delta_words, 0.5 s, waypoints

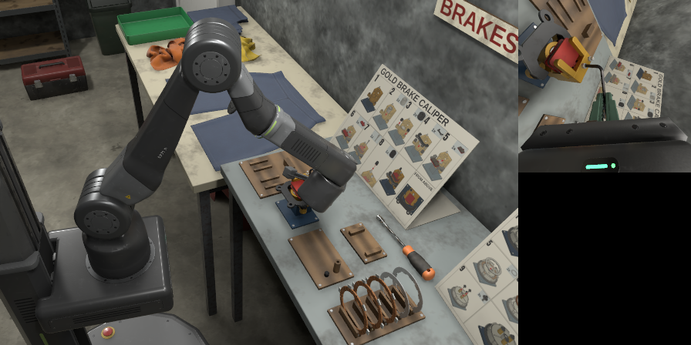R 209 814 927, 28 50 82, 16 -86 48, 4. Base. Camera 970, 2 66 75, 100 -2 0

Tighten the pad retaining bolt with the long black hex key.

R up 8 tipaway 0 close 4 B500500500
